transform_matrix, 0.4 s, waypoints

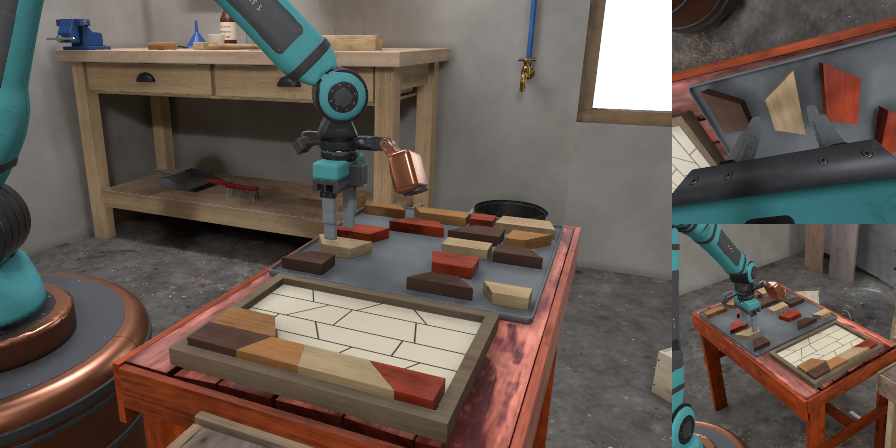R 579 292 614, 0 0 -100, 6 100 0, 63. Camera 939 -603 926, -36 88 -30, 93 38 -1
matrix: -0.998 0.063 0.003 0.579 0.063 0.998 -0.003 0.292 -0.003 -0.003 -1.000 0.614; gripper: 0.063

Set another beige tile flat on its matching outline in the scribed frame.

matrix: -0.998 0.063 0.003 0.579 0.063 0.998 -0.003 0.293 -0.003 -0.003 -1.000 0.596
